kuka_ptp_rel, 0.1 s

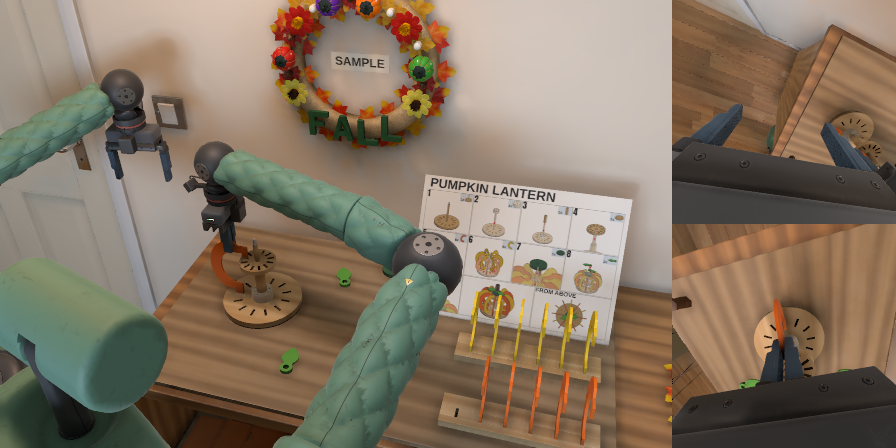R joints 98 -2 -85 88 98 -95 -15, 635 321 161, 0 0 -100, 96 29 0, 4. L joints 118 78 -96 106 101 -109 54, 639 574 265, 0 0 -100, 42 -91 0, 110. Torso joints 516. Camera -173 -580 1022, 66 49 -57, 57 -82 -5

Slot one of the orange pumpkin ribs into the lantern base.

R: PTP_REL {A1 -0.06, A2 -0.02, A3 -0.04, A4 -0.08, A5 -0.04, A6 0.02, A7 -0.06}
R: GRIP(0.0)
L: PTP_REL {A1 -0.03, A2 -0.03, A3 -0.02, A4 -0.08, A5 -0.01, A6 0.02, A7 -0.05}
